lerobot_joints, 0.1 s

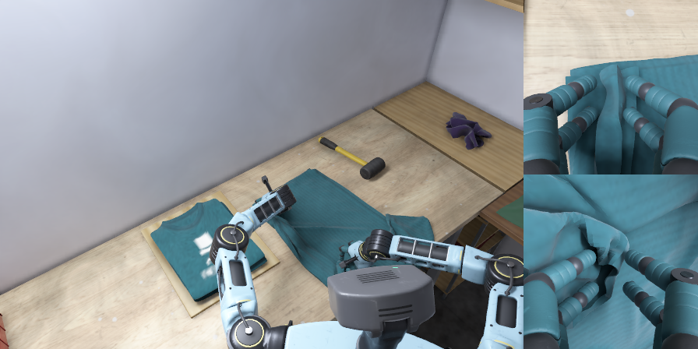R joints 89 24 -104 98 -108 55 -140, 504 20 919, 29 29 -91, 70 59 41, 27, tips 19 -22 132, 19 21 131, -19 21 131, -19 -21 131. L joints 86 31 -108 57 -124 56 -2, 715 332 921, 54 35 -76, 65 -76 11, 26, tips 19 21 131, 19 -21 131, -19 -21 131, -19 21 131. Torso joints 718. Base. Camera -247 106 2049, 69 17 -71, 20 -98 -5
{"right_j1.pos": 88.9, "right_j2.pos": 24.0, "right_j3.pos": -103.6, "right_j4.pos": 98.3, "right_j5.pos": -107.7, "right_j6.pos": 55.5, "right_j7.pos": -139.6, "right_grip.pos": 24, "right_thumb_x.pos": 18.6, "right_thumb_y.pos": -21.7, "right_thumb_z.pos": 131.5, "right_index_x.pos": 18.6, "right_index_y.pos": 21.1, "right_index_z.pos": 130.7, "right_middle_x.pos": -18.6, "right_middle_y.pos": 20.7, "right_middle_z.pos": 131.0, "right_ring_x.pos": -18.6, "right_ring_y.pos": -21.0, "right_ring_z.pos": 130.8, "left_j1.pos": 86.5, "left_j2.pos": 30.7, "left_j3.pos": -107.9, "left_j4.pos": 57.0, "left_j5.pos": -123.5, "left_j6.pos": 56.0, "left_j7.pos": -2.5, "left_grip.pos": 23, "left_thumb_x.pos": 18.7, "left_thumb_y.pos": 21.4, "left_thumb_z.pos": 131.2, "left_index_x.pos": 18.6, "left_index_y.pos": -20.9, "left_index_z.pos": 131.4, "left_middle_x.pos": -18.6, "left_middle_y.pos": -21.5, "left_middle_z.pos": 131.4, "left_ring_x.pos": -18.6, "left_ring_y.pos": 21.2, "left_ring_z.pos": 131.0, "t1.pos": 717.6, "forward.pos": 0.0, "left.pos": 0.0, "turn_left.pos": 0.0}

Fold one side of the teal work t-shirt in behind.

{"right_j1.pos": 88.5, "right_j2.pos": 22.9, "right_j3.pos": -103.6, "right_j4.pos": 96.7, "right_j5.pos": -107.6, "right_j6.pos": 55.2, "right_j7.pos": -140.0, "right_grip.pos": 24, "right_thumb_x.pos": 18.6, "right_thumb_y.pos": -21.4, "right_thumb_z.pos": 131.4, "right_index_x.pos": 18.6, "right_index_y.pos": 21.0, "right_index_z.pos": 130.7, "right_middle_x.pos": -18.6, "right_middle_y.pos": 20.6, "right_middle_z.pos": 131.1, "right_ring_x.pos": -18.6, "right_ring_y.pos": -21.7, "right_ring_z.pos": 130.6, "left_j1.pos": 85.8, "left_j2.pos": 30.2, "left_j3.pos": -108.0, "left_j4.pos": 56.1, "left_j5.pos": -123.8, "left_j6.pos": 55.4, "left_j7.pos": -2.3, "left_grip.pos": 23, "left_thumb_x.pos": 18.7, "left_thumb_y.pos": 21.3, "left_thumb_z.pos": 131.2, "left_index_x.pos": 18.6, "left_index_y.pos": -21.7, "left_index_z.pos": 131.5, "left_middle_x.pos": -18.6, "left_middle_y.pos": -21.6, "left_middle_z.pos": 131.5, "left_ring_x.pos": -18.6, "left_ring_y.pos": 21.1, "left_ring_z.pos": 131.0, "t1.pos": 717.6, "forward.pos": -0.1, "left.pos": 0.1, "turn_left.pos": 0.0}
